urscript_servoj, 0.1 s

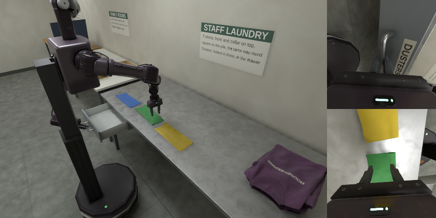R joints 72 24 -109 74 -61 -9 54, 487 -127 885, 0 0 -100, -100 5 0, 50. L joints -29 11 -37 15 57 57 -23, 39 308 700, 81 -16 -56, 57 1 82, 12. Torso joints 900. Base. Camera -157 -1158 1693, 48 69 -54, 81 -59 -4
servoj([1.2625, 0.4160, -1.8962, 1.2991, -1.0600, -0.1593, 0.9404]) # right
rq_move(139) # right
servoj([-0.5085, 0.1940, -0.6524, 0.2692, 1.0010, 0.9961, -0.4032]) # left
rq_move(228) # left
set_torso([0.900])
set_base([0.000, 0.000, 0.0000])

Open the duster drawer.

servoj([-0.5210, 0.1787, -0.5744, 0.2582, 0.9408, 1.0563, -0.4741]) # left
rq_move(239) # left
set_base([0.000, 0.000, -0.0001])
